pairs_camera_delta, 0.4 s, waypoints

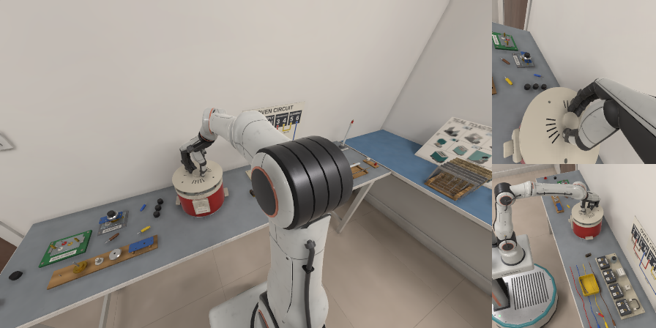R -225 30 751, 1 80 60, -84 -32 44, 40, tips 21 34 177, 34 95 178, 9 95 178, -15 61 80, -31 60 73. Camera 682, 0 -79 -61

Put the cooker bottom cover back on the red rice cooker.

position x=+0 y=+4 z=+4 rotation rx=-0.5 ry=+0.3 rz=-0.4 grip=-14 thumb thumb_x=+1 thumb_y=+19 thumb_z=-4 index index_x=-1 index_y=-8 index_z=-2 middle middle_x=+0 middle_y=-9 middle_z=-3 ring ring_x=+0 ring_y=+0 ring_z=-1 little little_x=+1 little_y=+0 little_z=+0
